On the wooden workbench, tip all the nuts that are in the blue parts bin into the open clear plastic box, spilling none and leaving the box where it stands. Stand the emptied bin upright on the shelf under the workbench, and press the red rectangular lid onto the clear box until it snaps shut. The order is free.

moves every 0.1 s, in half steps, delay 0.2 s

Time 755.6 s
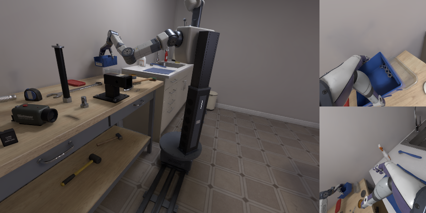C522 R526474700421534448453521586096t515488623i521606624m504606625r487607622l472604602e629518704 L381538627505600506587498451096t515520619i521388620m504390624r488390620l472396602e444526552

L551488596516512487500
L551492593517512486500
L549494590517510486500
L545494583517510489500t497480505i499521506r501513503l500501501
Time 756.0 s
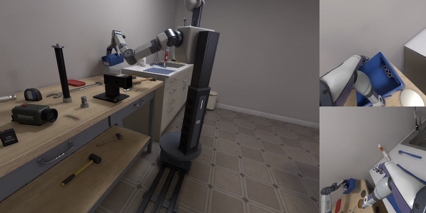C522 R526474700421534448453521586096t515488623i521606624m504606625r487607622l472604602e629518704 L392536647515598516582497443096t515520619i521388620m504390624r488390620l472396602e444529565

L539494570515508490500
L528496551512506492500
L516498528
L507498510
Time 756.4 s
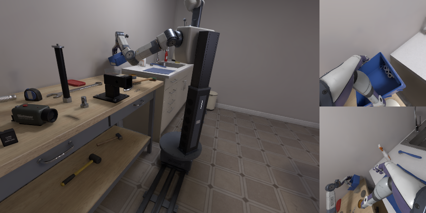C522 R526474700421534448453521586096t515488623i521606624m504606625r487607622l472604602e629518704 L400536662523594524578497438096t516522619i521389620m504391624r488391620l472397603e446531574

L503496501502500499500
hold
L500498500
L499498498i498519505m501516502r501511503
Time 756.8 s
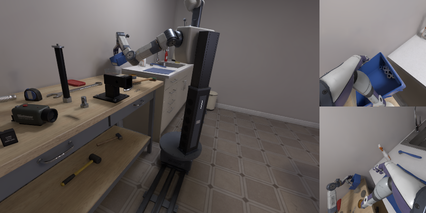C522 R526474700421534448453521586096t515488623i521606624m504606625r487607622l472604602e629518704 L401535663524594525578497437096t516522619i521389621m504391624r488391620l472397603e446531575

L494498494507500496500
L490496488512498490500
L482494480520496482500
L479492475525496479500
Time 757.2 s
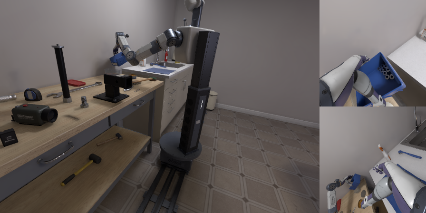C522 R526474700421534448453521586096t515488623i521606624m504606625r487607622l472604602e629518704 L400535662527592529578497438096t516522619i521389620m504391624r487391620l472397603e447532574

L477494472530496476500
L476494470531496475500
L474494472530496473500
L475494473530494473500
